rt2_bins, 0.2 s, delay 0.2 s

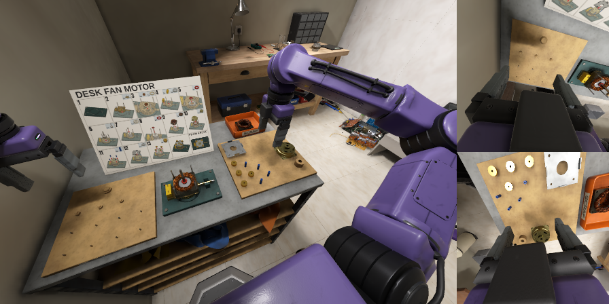R 441 -318 148, 0 1 -100, 100 -7 0, 88. L 478 269 178, 0 0 -100, 0 -100 0, 94. Base. Head -23 46. Camera 124 -32 477, 64 -27 -72, -39 -92 0

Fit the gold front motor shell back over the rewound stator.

0 130 102 110 128 128 128 17 128 128 128 128 128 128 0 128 128 128 128 128
